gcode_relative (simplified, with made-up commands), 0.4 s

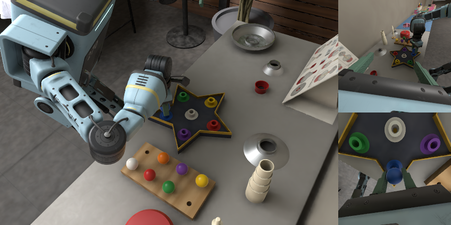R 392 -145 67, 0 0 -100, 42 -91 0, 38. L 540 197 329, 8 -93 -35, -95 4 -32, 110. Base. Camera 603 -795 838, -19 62 -76, 98 20 -8

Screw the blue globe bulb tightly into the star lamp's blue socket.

T1 G91 G1 X0.1 Y1.8 Z0.5 A0.0 B-0.2 C-46.6 S33.7
